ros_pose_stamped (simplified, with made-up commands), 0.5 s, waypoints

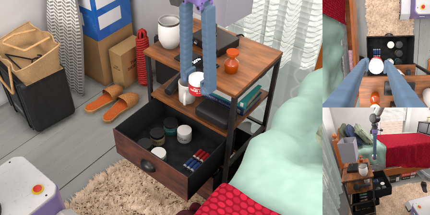R 631 -527 409, 6 0 -100, 14 99 1, 53. Camera -78 -1045 1102, 54 51 -67, 66 -75 -4
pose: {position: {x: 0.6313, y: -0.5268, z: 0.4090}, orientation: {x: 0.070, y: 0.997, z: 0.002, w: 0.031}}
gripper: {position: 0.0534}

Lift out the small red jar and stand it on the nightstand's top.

pose: {position: {x: 0.7263, y: -0.5714, z: 0.4218}, orientation: {x: -0.069, y: 0.997, z: 0.002, w: 0.033}}
gripper: {position: 0.0439}
